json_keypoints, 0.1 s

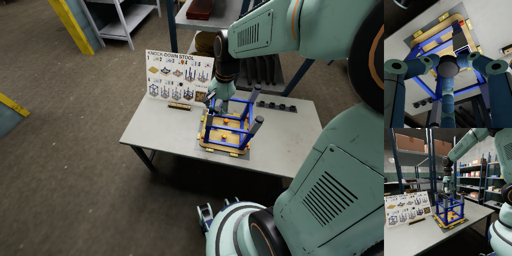R 394 12 339, -1 0 -100, 100 10 -1, 26, tips 0 -21 145, 18 10 145, -19 11 145. Base. Camera 42 195 783, 54 -12 -84, -21 -98 0
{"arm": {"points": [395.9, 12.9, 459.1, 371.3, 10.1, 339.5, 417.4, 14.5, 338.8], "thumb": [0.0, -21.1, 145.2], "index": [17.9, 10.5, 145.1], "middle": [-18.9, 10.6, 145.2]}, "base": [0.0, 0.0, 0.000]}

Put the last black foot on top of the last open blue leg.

{"arm": {"points": [416.4, 25.0, 452.2, 400.2, 23.8, 332.3, 431.1, 26.8, 332.1], "thumb": [0.0, 0.0, 134.2], "index": [-7.2, -6.4, 128.1], "middle": [8.0, -3.5, 128.2]}, "base": [-0.1, 0.0, 0.000]}
